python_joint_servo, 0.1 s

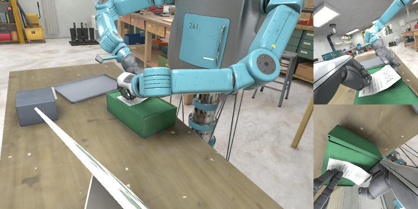R joints 67 50 -92 109 119 -40 148, 380 -42 109, 19 98 -8, -53 4 -85, 9, tips 15 30 124, 15 65 126, 7 43 74. L joints 54 11 -51 60 103 -71 -50, 457 -40 89, -39 -40 -83, -19 92 -35, 0, tips 13 -42 123, 22 -50 125, 4 -50 124. Torso joints 369. Base. Camera 898 458 404, -67 -58 -46, -68 73 6
right.servo_j([1.173, 0.880, -1.608, 1.895, 2.084, -0.701, 2.579])
right.gripper.move(0.009)
right.move_thumb(0.015, 0.030, 0.124)
right.move_index(0.015, 0.065, 0.126)
right.move_middle(0.007, 0.043, 0.074)
left.servo_j([0.936, 0.187, -0.881, 1.045, 1.794, -1.246, -0.878])
left.gripper.move(0.000)
left.move_thumb(0.013, -0.042, 0.123)
left.move_index(0.022, -0.050, 0.125)
left.move_middle(0.004, -0.050, 0.124)
torso.move(0.369)
base.move(0.000, 0.000, 0.000)

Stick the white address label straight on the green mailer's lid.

right.servo_j([1.174, 0.879, -1.608, 1.895, 2.084, -0.701, 2.580])
right.gripper.move(0.010)
right.move_index(0.015, 0.064, 0.126)
left.servo_j([0.934, 0.182, -0.886, 1.024, 1.789, -1.247, -0.888])
left.move_thumb(0.014, -0.044, 0.123)
left.move_index(0.021, -0.048, 0.125)
left.move_middle(0.004, -0.050, 0.125)
